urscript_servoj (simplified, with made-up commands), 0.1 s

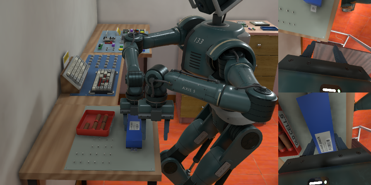R joints 87 -11 -100 75 -90 80 6, 387 143 24, 0 0 -100, -98 18 0, 58. L joints 79 83 -72 119 92 -97 -65, 359 378 124, 1 1 -100, -98 18 0, 59. Torso joints 326. Base. Camera 581 1321 711, -16 -90 -41, -99 17 1
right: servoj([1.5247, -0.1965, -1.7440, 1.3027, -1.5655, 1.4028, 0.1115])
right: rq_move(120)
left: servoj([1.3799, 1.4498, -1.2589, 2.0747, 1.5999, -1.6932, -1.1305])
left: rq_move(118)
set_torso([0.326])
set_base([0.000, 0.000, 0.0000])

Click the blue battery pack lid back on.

right: servoj([1.5152, -0.1953, -1.7544, 1.3073, -1.5728, 1.3884, 0.1158])
right: rq_move(142)
left: servoj([1.3825, 1.4475, -1.2569, 2.0689, 1.6028, -1.6984, -1.1334])
set_torso([0.324])
set_base([0.000, 0.000, 0.0003])
